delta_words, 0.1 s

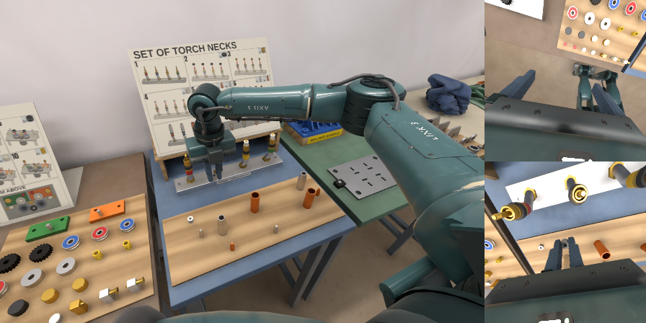R -75 402 408, 0 100 0, 92 0 38, 14. L -448 247 28, 0 100 0, 91 0 41, 110. Base. Head -24 41. Camera 1314, 0 65 76, 100 0 0

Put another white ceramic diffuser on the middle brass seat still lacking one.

R right 2 up 36 away 37 tipaway 0 close 6 L right 0 B500500500
